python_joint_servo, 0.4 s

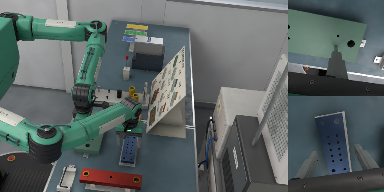R joints 84 20 -96 73 -94 81 -37, 692 -87 61, 1 -1 -100, -100 -1 -1, 77. L joints 90 10 -101 100 87 -80 90, 494 -60 88, 1 2 -100, 0 -100 -1, 0. Torso joints 635. Base. Camera 766 -979 1070, -2 77 -63, 99 9 7
right.servo_j([1.469, 0.342, -1.679, 1.267, -1.640, 1.407, -0.641])
right.gripper.move(0.077)
left.servo_j([1.571, 0.175, -1.769, 1.741, 1.526, -1.390, 1.575])
left.gripper.move(0.000)
torso.move(0.635)
base.move(0.000, 0.000, 0.000)

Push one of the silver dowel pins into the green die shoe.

right.servo_j([1.468, 0.340, -1.679, 1.260, -1.639, 1.406, -0.645])
left.servo_j([1.545, 0.173, -1.786, 1.727, 1.501, -1.373, 1.569])
